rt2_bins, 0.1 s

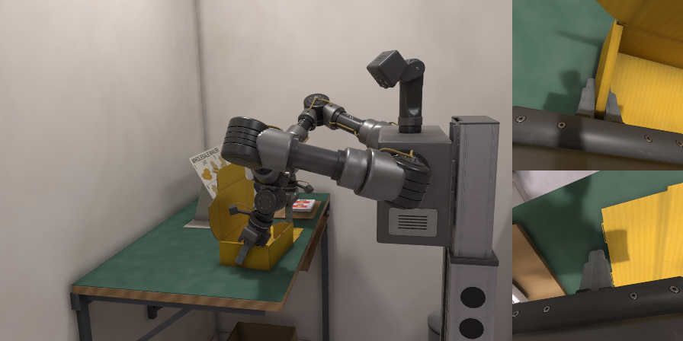R 454 -259 19, 1 -1 -100, 8 100 0, 0. L 516 134 26, 47 -4 -88, -9 -100 0, 9. Base. Camera 98 1395 553, 27 -94 -20, -96 -27 -4

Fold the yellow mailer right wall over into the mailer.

0 128 130 127 128 128 128 254 128 128 128 128 128 128 244 128 128 128
